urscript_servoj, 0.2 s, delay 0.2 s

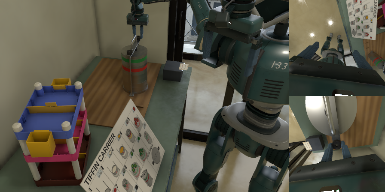R joints 56 132 -89 70 -60 75 75, -14 -749 293, -2 -1 -100, 63 -78 0, 27. L joints 153 10 -111 77 -30 100 -120, 352 16 587, 0 0 -100, 0 -100 0, 110. Torso joints 501. Base. Camera 889 318 916, -53 -60 -60, -75 67 -1
servoj([0.9693, 2.3114, -1.5614, 1.2163, -1.0465, 1.3137, 1.3029]) # right
rq_move(193) # right
servoj([2.6633, 0.1784, -1.9440, 1.3520, -0.5154, 1.7402, -2.0888]) # left
rq_move(0) # left
set_torso([0.501])
set_base([0.000, 0.000, 0.0000])

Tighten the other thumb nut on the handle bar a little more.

servoj([0.9657, 2.3109, -1.5580, 1.2123, -1.0437, 1.3168, 1.3087]) # right
rq_move(151) # right
